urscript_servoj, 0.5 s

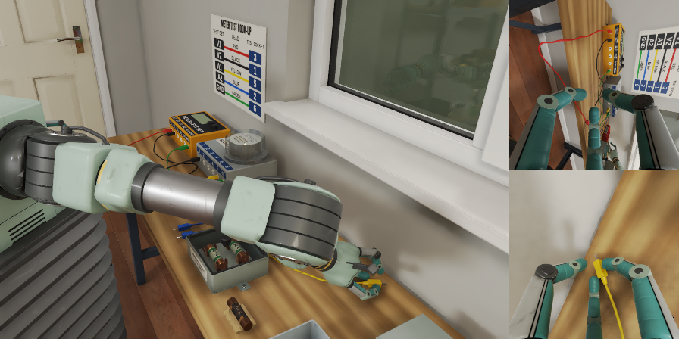R joints 70 94 -113 110 21 -65 -44, 367 -680 784, 52 -62 -59, -38 45 -81, 27, tips 0 -21 147, 19 11 147, -19 11 147. L joints 16 52 -9 106 -114 54 -13, 566 301 881, 71 -56 -42, 57 11 82, 28, tips 0 22 146, 19 -11 146, -19 -11 147. Torso joints 297. Base. Camera -374 -677 1397, 84 31 -45, 35 -94 0
servoj([1.2220, 1.6353, -1.9718, 1.9176, 0.3748, -1.1285, -0.7730]) # right
rq_move(207) # right
set_thumb([0.000, -0.021, 0.147]) # right
set_index([0.019, 0.011, 0.147]) # right
set_middle([-0.019, 0.011, 0.147]) # right
servoj([0.2843, 0.9034, -0.1640, 1.8527, -1.9938, 0.9487, -0.2351]) # left
rq_move(205) # left
set_thumb([0.000, 0.022, 0.146]) # left
set_index([0.019, -0.011, 0.146]) # left
set_middle([-0.019, -0.011, 0.147]) # left
set_torso([0.297])
set_base([0.000, 0.000, 0.0000])

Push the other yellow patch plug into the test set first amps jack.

servoj([1.2098, 1.6206, -1.9826, 1.9008, 0.3548, -1.1207, -0.7469]) # right
rq_move(223) # right
set_thumb([0.000, -0.016, 0.147]) # right
set_index([0.015, 0.009, 0.146]) # right
set_middle([-0.014, 0.008, 0.147]) # right
servoj([0.2853, 0.9030, -0.1651, 1.8520, -1.9944, 0.9491, -0.2351]) # left
set_thumb([0.000, 0.022, 0.147]) # left
set_middle([-0.019, -0.010, 0.147]) # left
set_base([0.000, 0.000, -0.0005])
